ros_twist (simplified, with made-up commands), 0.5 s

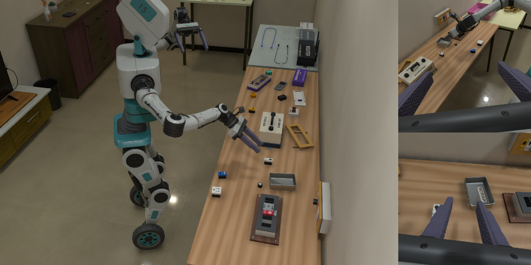R 568 -465 159, 66 -40 -64, -51 -86 0, 46. L 355 81 450, 15 -85 -51, -98 -20 6, 128. Base. Camera 31 -1891 1339, 14 80 -59, 98 -18 -2

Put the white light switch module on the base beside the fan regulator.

right_twist: {linear: {x: 0.113, y: 0.086, z: -0.139}, angular: {x: 0.03, y: 0.06, z: 0.20}}
right_gripper: {position: 0.046}
left_twist: {linear: {x: 0.000, y: 0.000, z: 0.000}, angular: {x: 0.00, y: 0.00, z: 0.00}}
left_gripper: {position: 0.128}
cmd_vel: {linear: {x: 0.000, y: 0.000}, angular: {z: 0.000}}
